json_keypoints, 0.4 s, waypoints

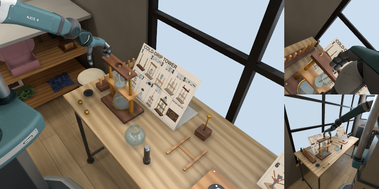R 108 550 351, -1 1 -100, 14 99 1, 71, tips 15 4 124, 21 90 126, 4 90 125. Base. Camera 780 -75 993, -41 59 -70, 82 57 0
{"arm": {"points": [109.7, 548.4, 471.3, 101.7, 504.4, 351.0, 114.2, 594.7, 351.7], "thumb": [15.4, 3.8, 124.3], "index": [20.7, 90.0, 125.7], "middle": [3.8, 90.0, 125.4]}, "base": [0.0, 0.0, 0.000]}

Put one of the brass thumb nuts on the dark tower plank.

{"arm": {"points": [44.8, 479.5, 388.6, 44.2, 433.4, 268.8, 45.0, 524.7, 268.4], "thumb": [15.4, 3.1, 125.0], "index": [20.7, 89.8, 125.7], "middle": [3.8, 89.8, 125.4]}}
